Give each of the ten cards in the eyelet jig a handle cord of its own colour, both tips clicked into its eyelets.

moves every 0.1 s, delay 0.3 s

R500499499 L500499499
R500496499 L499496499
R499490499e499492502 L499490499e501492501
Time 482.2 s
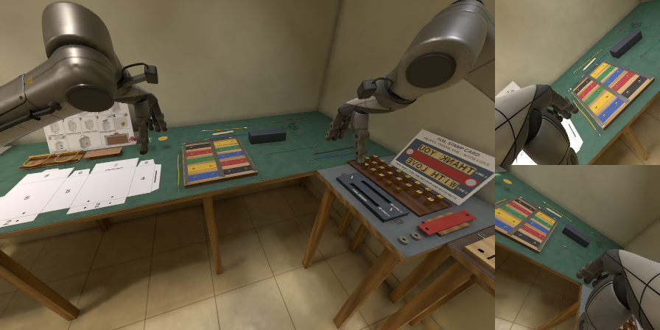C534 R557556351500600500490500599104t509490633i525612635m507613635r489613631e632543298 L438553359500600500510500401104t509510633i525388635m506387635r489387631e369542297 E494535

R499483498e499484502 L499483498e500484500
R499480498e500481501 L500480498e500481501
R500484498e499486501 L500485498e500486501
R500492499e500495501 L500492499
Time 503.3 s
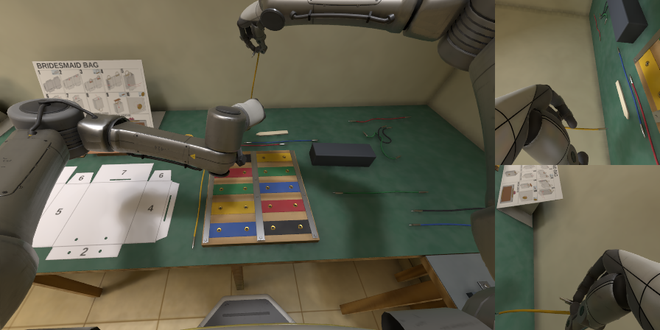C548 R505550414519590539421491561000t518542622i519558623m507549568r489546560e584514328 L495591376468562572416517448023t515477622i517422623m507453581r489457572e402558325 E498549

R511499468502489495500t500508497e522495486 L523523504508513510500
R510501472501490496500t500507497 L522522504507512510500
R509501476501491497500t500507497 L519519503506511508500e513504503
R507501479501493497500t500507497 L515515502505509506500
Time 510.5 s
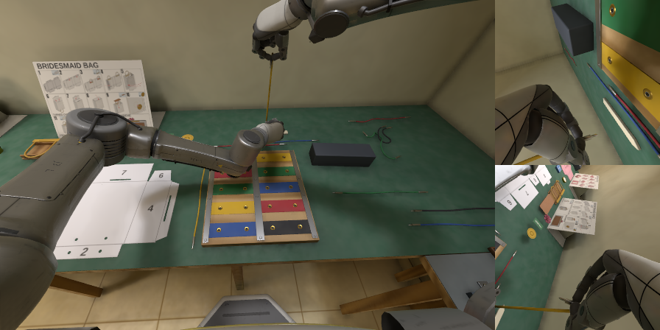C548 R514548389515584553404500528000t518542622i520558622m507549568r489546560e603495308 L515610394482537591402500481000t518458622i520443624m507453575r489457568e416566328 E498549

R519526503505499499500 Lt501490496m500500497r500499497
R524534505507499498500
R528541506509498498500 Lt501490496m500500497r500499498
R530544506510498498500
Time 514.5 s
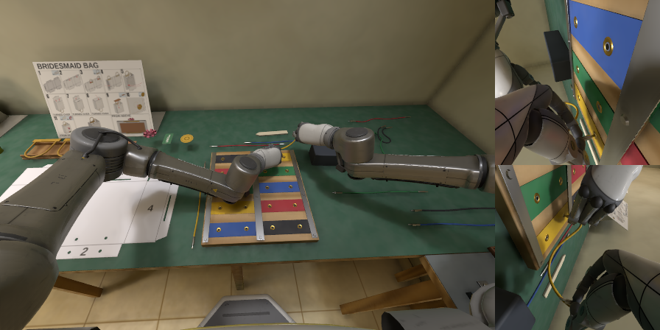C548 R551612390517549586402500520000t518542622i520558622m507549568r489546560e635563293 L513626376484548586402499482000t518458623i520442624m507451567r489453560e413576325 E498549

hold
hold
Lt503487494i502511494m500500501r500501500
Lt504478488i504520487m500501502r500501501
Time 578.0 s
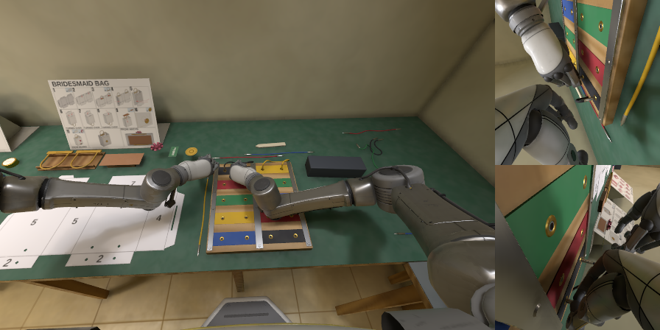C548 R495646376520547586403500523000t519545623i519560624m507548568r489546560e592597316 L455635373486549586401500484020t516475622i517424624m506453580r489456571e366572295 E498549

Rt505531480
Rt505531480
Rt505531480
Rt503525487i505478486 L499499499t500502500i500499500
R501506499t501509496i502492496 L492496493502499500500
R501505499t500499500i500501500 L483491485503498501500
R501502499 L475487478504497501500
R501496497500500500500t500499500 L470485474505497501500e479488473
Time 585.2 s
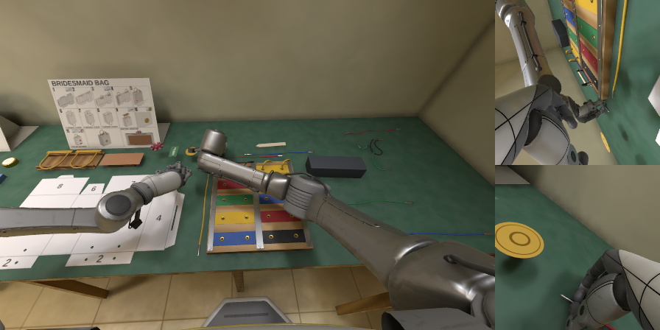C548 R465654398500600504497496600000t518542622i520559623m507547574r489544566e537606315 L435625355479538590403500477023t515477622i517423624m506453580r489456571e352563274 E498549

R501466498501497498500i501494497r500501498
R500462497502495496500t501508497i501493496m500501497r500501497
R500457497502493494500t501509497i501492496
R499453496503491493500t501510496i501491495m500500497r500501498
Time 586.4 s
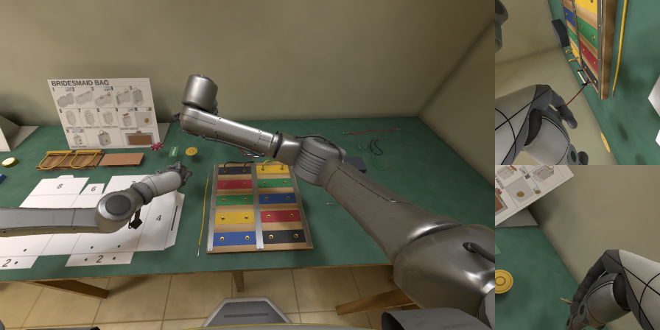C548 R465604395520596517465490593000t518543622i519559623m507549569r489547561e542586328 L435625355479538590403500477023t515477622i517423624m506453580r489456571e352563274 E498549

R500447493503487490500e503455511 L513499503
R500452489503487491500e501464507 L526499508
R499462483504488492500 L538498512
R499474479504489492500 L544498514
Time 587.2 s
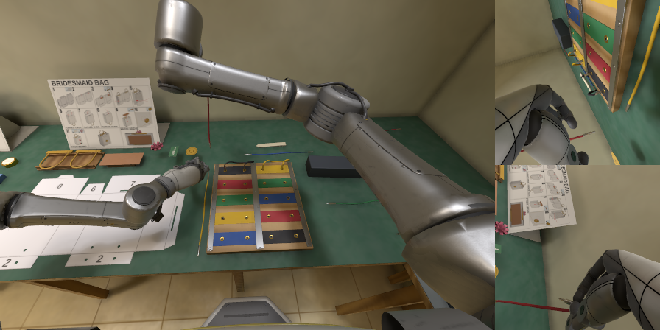C548 R464567387535586538432495573000t518543622i519559623m507549569r489547561e545557336 L451625361478538590403500477023t515477622i517423624m506453580r489456571e359570286 E498549

R499499481501496497500 L515499503
R499499486501497497500 L506499500
R499499492
R500499496
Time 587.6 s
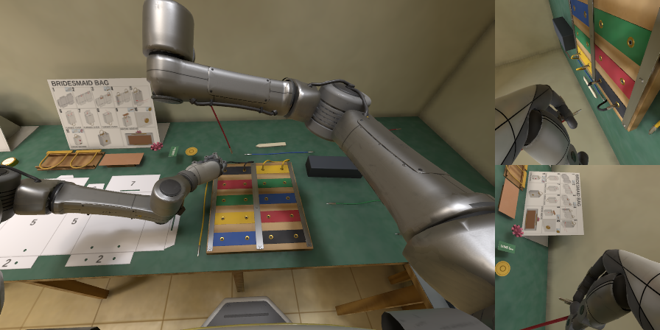C548 R462565377537582544424498565000t518543622i519559623m507549569r489547561e545555337 L464625365478538590403500477023t515477622i517423624m506453580r489456571e370575298 E498549

hold
hold
R502499499
hold
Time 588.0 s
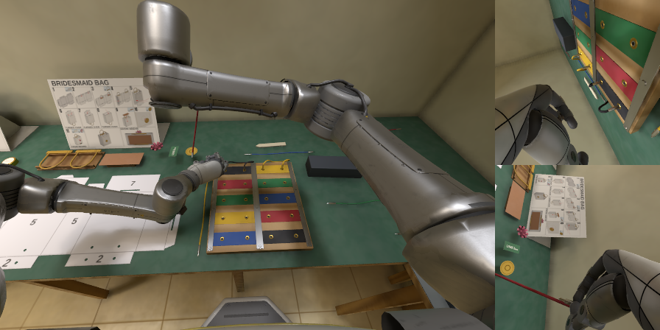C548 R462565375538581546423500564000t518543622i519559623m507549569r489547561e544555337 L464625366479538590403500477023t515477622i517423624m506453580r489456571e371576299 E498549

hold
R501499498
Rt501510496m500500499r500500499
hold
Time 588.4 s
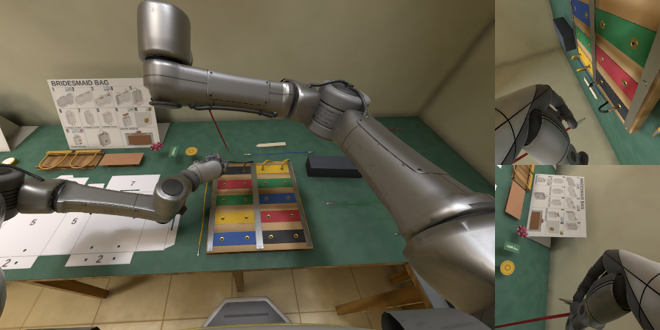C548 R462565375538581546423500564000t518543622i519559623m507549569r489547561e544555337 L464625366479538590403500477023t515477622i517423624m506453580r489456571e371576299 E498549

hold
Rt501510496
Rt501510495
Rt501510495
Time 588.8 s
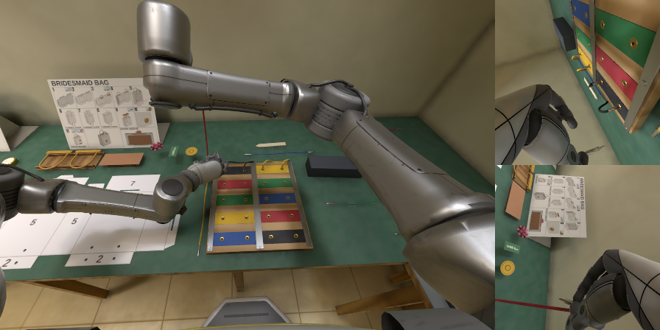C548 R462565374538581546423500564000t518543623i519559623m507549568r489547560e544555337 L464625366479538590403500477023t515477622i517423624m506453580r489456571e371576299 E498549

Rt501510496
Rt501510496
Rt501510496
Rt501510495
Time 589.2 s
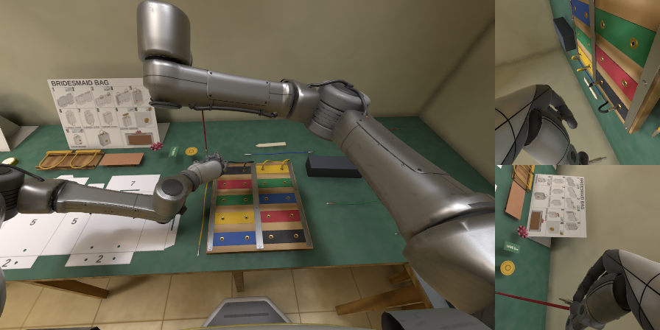C548 R462565374538581546423500564000t518543622i519559623m507549568r489547560e544555337 L464625366479538590403500477023t515477622i517423624m506453580r489456571e371576299 E498549

Rt501510495
Rt501510496
Rt501510496
Rt501510496e502498500
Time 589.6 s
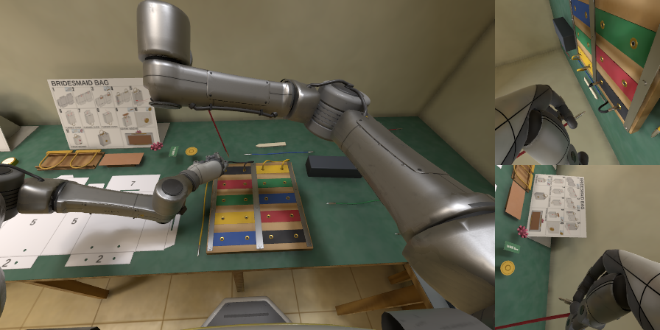C548 R462565374538581546423500564000t518543622i519559623m507549568r489547560e544555337 L464625366479538590403500477023t515477622i517423624m506453580r489456571e371576299 E498549

Rt501510496e506485502
Rt501510496e511472503
Rt501510495e512468502
R502498499t501510495
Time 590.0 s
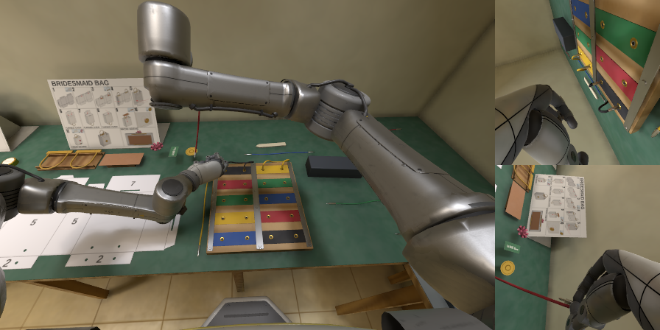C548 R462566374538581546423500564000t518543623i519559623m507549568r489547560e544556336 L464626366479538590403500477023t515477622i517423624m506453580r489456571e371576299 E498549

Rt501510496e504493501
Rt501510496
Rt501510496
Rt501510495
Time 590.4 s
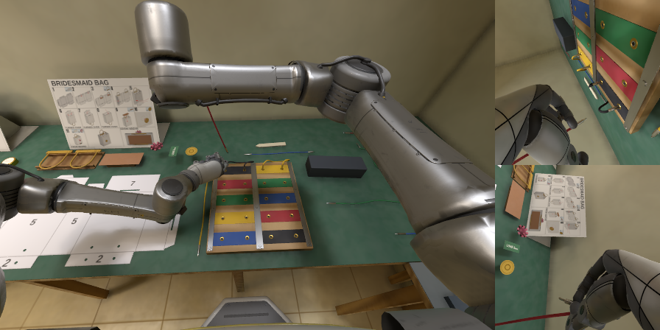C548 R462565374538581546423500564000t518543623i519559623m507549568r489547560e548544338 L464625366479538590403500477023t515477622i517423624m506453580r489456571e371576299 E498549

Rt501510495
Rt501510496i502491496
Rt501510496
Rt501510496
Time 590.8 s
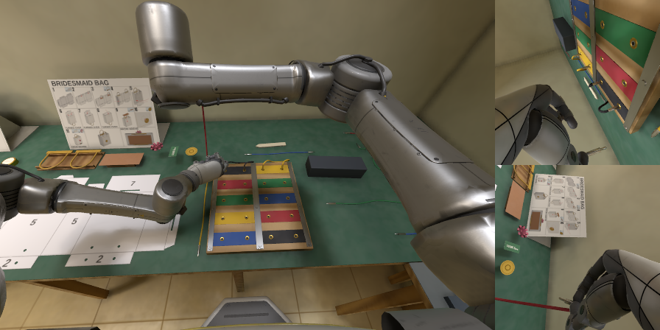C548 R462565374538581546423500564000t518543622i519559623m507549568r489547560e549544337 L464625366479538590403500477023t515477622i517423624m506453580r489456571e371576299 E498549

Rt500510495
Rt501510496
Rt501510496
Rt501510496i501490495
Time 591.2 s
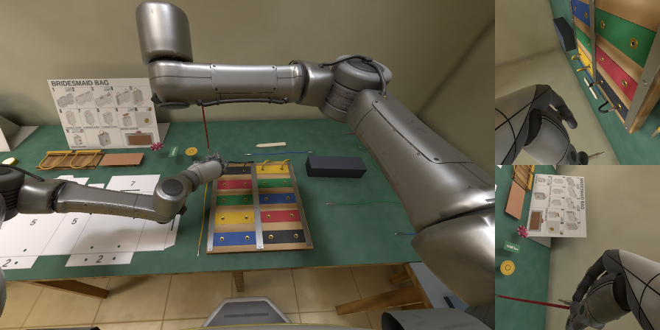C548 R462565374538581546423500564000t518543623i520559624m507549568r489547560e549544337 L464625366479538590403500477023t515477622i517423624m506453580r489456571e371576299 E498549

Rt501510495
Rt501510495
Rt501510495
Rt501510495
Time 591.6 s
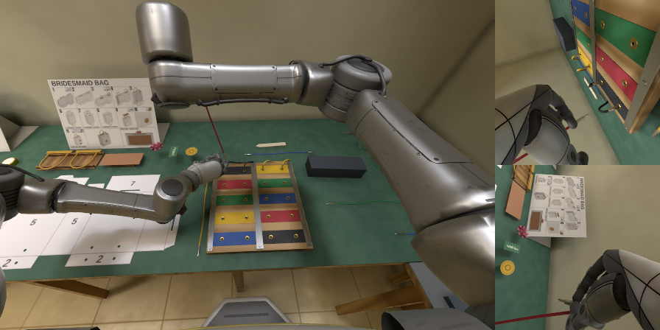C548 R462565374538581546423500564000t518543623i519559624m507549568r489547560e549544337 L464625366479538590403500477023t515477622i517423624m506453580r489456571e371576299 E498549

Rt501510495
Rt501510496
Rt501511496
Rt501511496
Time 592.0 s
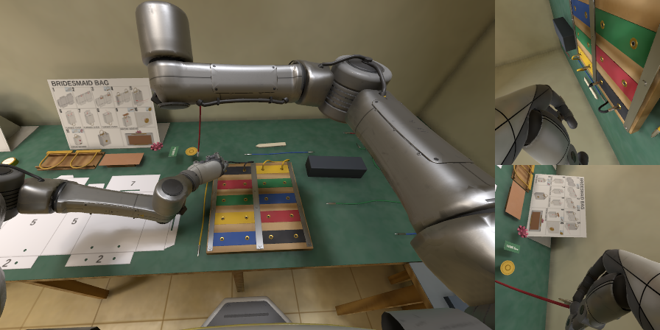C548 R462565374538581546423500564000t518543623i519559624m507549568r489547560e549544337 L464625366479538590403500477023t515477622i517423624m506453580r489456571e371576299 E498549

Rt501511495
Rt501510495
Rt501510495
Rt501510495
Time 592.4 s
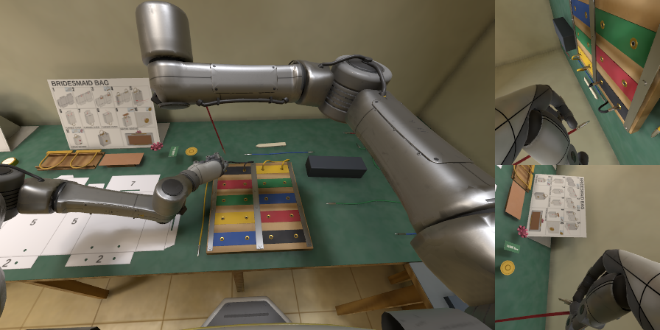C548 R462565374538581546423500564000t518543623i519559624m507549568r489547560e549544337 L464625366479538590403500477023t515477622i517423624m506453580r489456571e371576299 E498549

Rt501511495
Rt501511495
Rt501511495
Rt501510495
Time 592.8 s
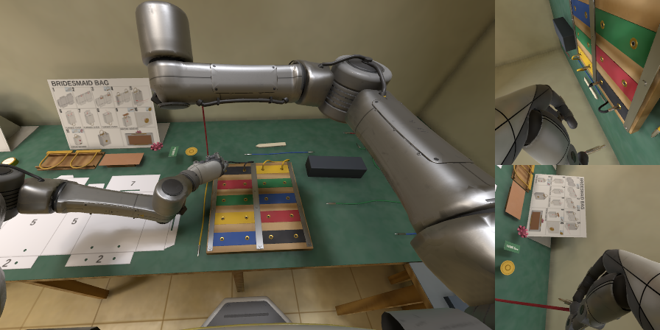C548 R462565374538581546423500564000t518543623i519559624m507549568r489547560e549544337 L464625366479538590403500477023t515477622i517423624m506453580r489456571e371576299 E498549

Rt501510495
Rt501510495
Rt501511495
Rt501511495
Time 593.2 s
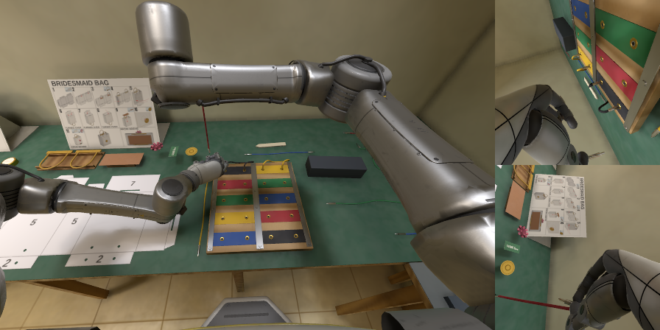C548 R462565374538581546423500564000t518543623i519559624m507549568r489547560e549544337 L464625366479538590403500477023t515477622i517423624m506453580r489456571e371576299 E498549

Rt501511495
Rt501511495
Rt501511495
Rt501511495
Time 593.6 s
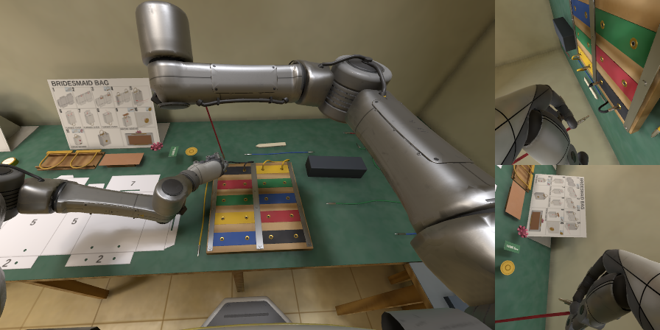C548 R462565374538581546423500564000t518543623i519559624m507549568r489547560e549544337 L464625366479538590403500477023t515477622i517423624m506453580r489456571e371576299 E498549

Rt501511495
Rt501511495
Rt501511495
Rt501511495
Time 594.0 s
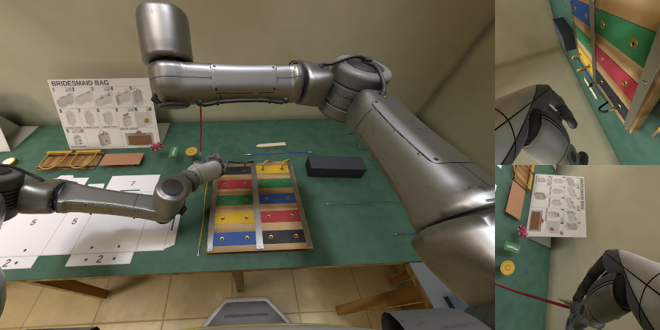C548 R462565374538581546423500564000t518543623i519559624m507549568r489547560e549544337 L464625366479538590403500477023t515477622i517423624m506453580r489456571e371576299 E498549

Rt501511495
Rt501511495
Rt501511495
Rt501511495
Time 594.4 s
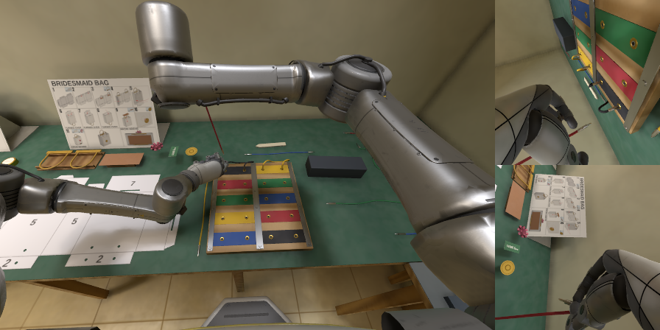C548 R462565374538581546423500564000t518543623i519559624m507549568r489547560e549544337 L464625366479538590403500477023t515477622i517423624m506453580r489456571e371576299 E498549

Rt501511495
Rt501511495
Rt501511495
Rt501511495
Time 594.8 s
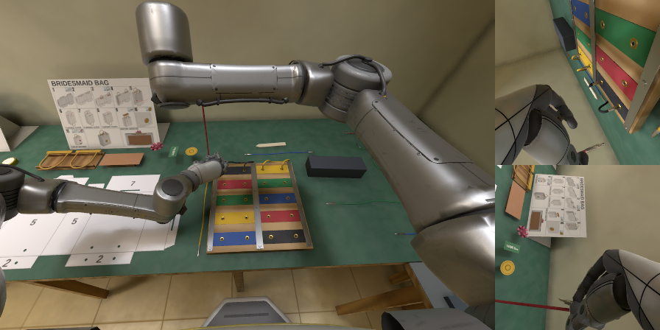C548 R462565374538581546423500564000t518543623i519559624m507549568r489547560e549544337 L464625366479538590403500477023t515477622i517423624m506453580r489456571e371576299 E498549

Rt501511495
Rt501510495
Rt501510495
Rt501511495
